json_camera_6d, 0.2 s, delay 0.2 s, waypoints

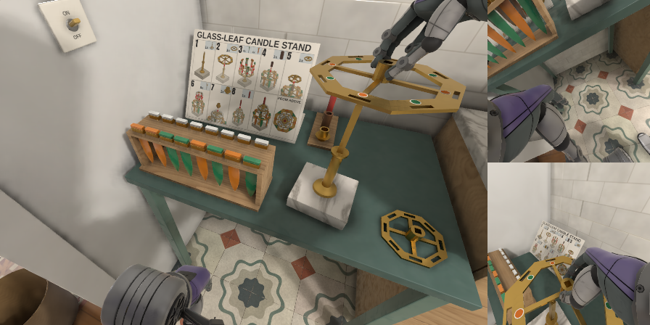R 229 -152 349, -42 65 63, -5 -71 70, 20, tips 16 30 124, 23 65 125, 5 65 125, -10 43 56. L -91 294 429, -5 90 43, -14 42 -90, 96, tips 15 12 123, 21 -106 124, 4 -106 125, -13 -107 122. Base. Camera 1217, 0 -70 -71
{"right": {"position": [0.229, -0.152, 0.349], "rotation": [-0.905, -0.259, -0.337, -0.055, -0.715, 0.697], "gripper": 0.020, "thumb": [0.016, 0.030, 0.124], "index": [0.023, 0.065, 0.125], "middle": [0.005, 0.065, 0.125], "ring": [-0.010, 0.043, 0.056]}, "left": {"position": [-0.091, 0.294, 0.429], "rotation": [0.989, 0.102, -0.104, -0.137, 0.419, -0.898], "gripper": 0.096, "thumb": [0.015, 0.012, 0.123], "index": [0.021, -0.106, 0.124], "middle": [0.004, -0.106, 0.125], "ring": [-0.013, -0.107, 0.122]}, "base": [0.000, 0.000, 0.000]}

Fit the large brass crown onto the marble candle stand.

{"right": {"position": [0.209, -0.139, 0.348], "rotation": [-0.900, -0.219, -0.377, -0.122, -0.705, 0.699], "gripper": 0.004, "thumb": [0.020, 0.061, 0.111], "index": [0.022, 0.047, 0.119], "middle": [0.006, 0.051, 0.118], "ring": [-0.010, 0.043, 0.056]}, "left": {"position": [-0.091, 0.294, 0.428], "rotation": [0.989, 0.102, -0.104, -0.137, 0.419, -0.898], "gripper": 0.096, "thumb": [0.015, 0.012, 0.123], "index": [0.021, -0.106, 0.124], "middle": [0.004, -0.106, 0.125], "ring": [-0.013, -0.107, 0.122]}, "base": [0.000, 0.000, 0.000]}
